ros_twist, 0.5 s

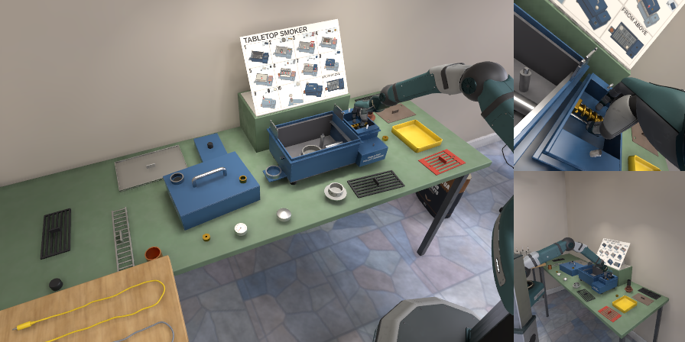R 596 -507 115, 8 0 -100, 65 -76 5, 17, tips 15 25 124, 15 69 125, 6 44 71. Base. Camera 464 703 960, 32 -65 -69, -91 -42 -3

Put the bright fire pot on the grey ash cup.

twist: {linear: {x: 0.000, y: 0.000, z: 0.040}, angular: {x: 0.00, y: 0.00, z: 0.00}}
gripper: {position: 0.017}
thumb: {thumb_x: 0.000, thumb_y: 0.000, thumb_z: 0.000}
index: {index_x: 0.000, index_y: 0.000, index_z: 0.000}
middle: {middle_x: 0.001, middle_y: 0.000, middle_z: 0.000}
cmd_vel: {linear: {x: 0.000, y: 0.000}, angular: {z: 0.000}}
